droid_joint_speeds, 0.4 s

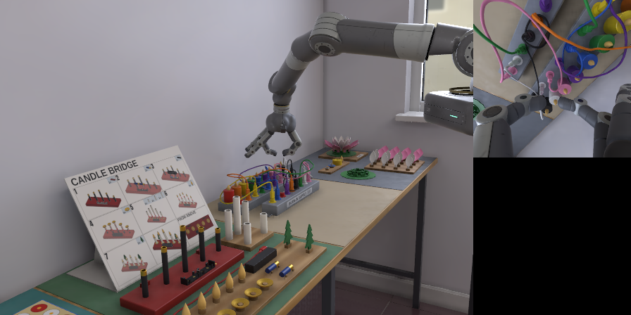R joints 28 78 -53 68 -102 -61 121, 463 -604 143, 2 -17 -99, 99 -14 5, 19, tips 0 -22 158, 30 122 159, 0 20 160, -30 122 160. Torso joints 917. Base. Camera 798 1182 570, -9 -97 -23, -99 10 -4

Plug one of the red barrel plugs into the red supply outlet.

[0.05, 0.17, 0.05, -0.11, 0.04, 0.10, -0.02, 0.88, 0.000, 0.000, 0.000, 0.000, 0.000, 0.000, 0.000, 0.000, 0.000, 0.000, 0.000, 0.000, 0.000, 0.000, 0.000, 0.000]
